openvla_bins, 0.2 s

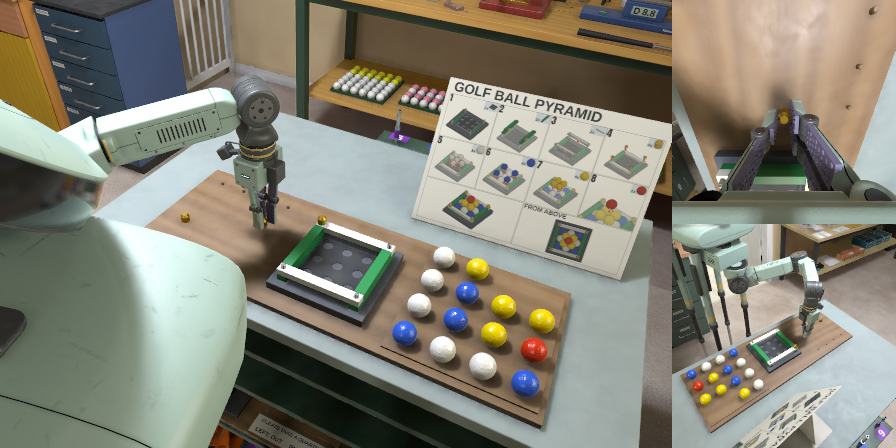R -144 -14 1018, -4 77 64, 46 -56 69, 15. Base. Camera 703, 4 -77 -64

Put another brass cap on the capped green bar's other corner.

140 136 97 128 128 128 0 128 128 128
